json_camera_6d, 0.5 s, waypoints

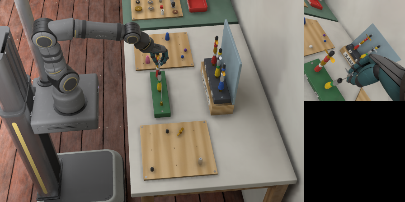R 29 -159 1618, 3 67 74, 95 -24 18, 5, tips 13 31 105, 20 50 105, 6 48 106. Base. Camera 1286, -3 -67 -74
{"arm": {"position": [0.029, -0.159, 1.618], "rotation": [-0.296, -0.700, 0.650, 0.955, -0.238, 0.179], "gripper": 0.005, "thumb": [0.013, 0.031, 0.105], "index": [0.020, 0.050, 0.105], "middle": [0.006, 0.048, 0.106]}, "base": [0.000, 0.000, 0.000]}

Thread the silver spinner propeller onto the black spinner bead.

{"arm": {"position": [0.029, -0.134, 1.645], "rotation": [-0.357, -0.683, 0.638, 0.934, -0.282, 0.221], "gripper": 0.000, "thumb": [0.013, 0.035, 0.103], "index": [0.019, 0.048, 0.105], "middle": [0.005, 0.046, 0.104]}, "base": [0.000, 0.000, 0.000]}
